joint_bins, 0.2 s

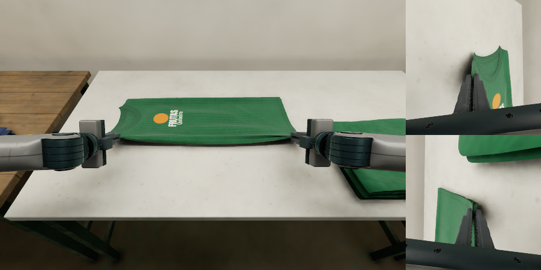R joints 80 66 -105 135 -161 68 -2, 591 -321 36, 74 0 -67, -67 0 -74, 7. L joints 80 63 -106 136 19 -71 1, 587 303 36, 74 0 -67, 67 0 74, 4. Torso joints 633. Base. Head 0 48. Camera 133 0 557, 67 0 -75, 0 -100 0

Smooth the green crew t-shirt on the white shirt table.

126 129 128 130 124 129 130 12 127 129 128 130 126 127 129 0 128 128 128 128 128 128
